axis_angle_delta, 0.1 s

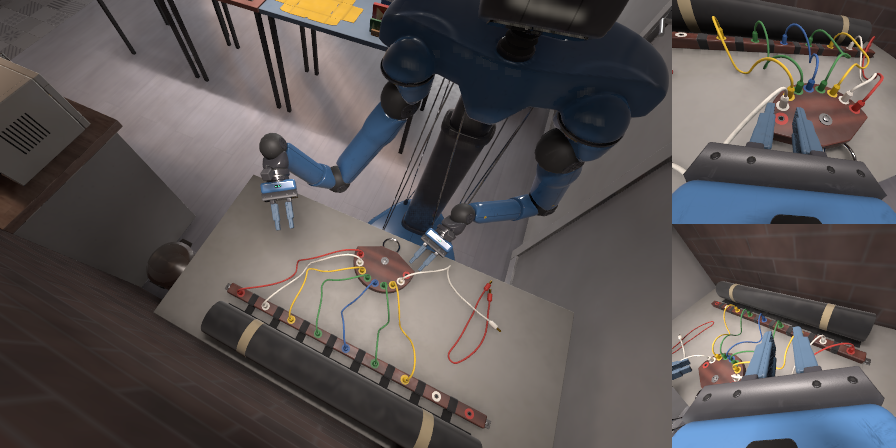R 512 -370 306, 74 52 -42, 57 -82 0, 27. L 370 23 83, 86 -32 -40, -34 -94 1, 27. Base. Camera 774 -72 1080, -38 -20 -90, -44 90 -1

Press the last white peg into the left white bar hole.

right position: 0.1 -0.1 0.0; rotation: 0.06 0.93 -0.36 0.1
left position: 3.3 0.8 4.0; rotation: -0.66 -0.51 0.55 9.1
base: 0.0 0.0 0.0
